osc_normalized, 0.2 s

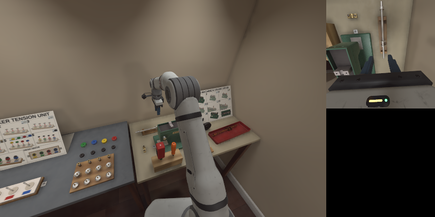R 673 162 223, 1 0 -100, 95 31 1, 40. Base. Camera 10 147 767, 79 -3 -62, -4 -100 0

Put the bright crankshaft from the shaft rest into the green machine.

[0.017, 0.155, -0.290, 0.000, 0.000, 0.000, 0.26, 0.000, 0.000, 0.000]
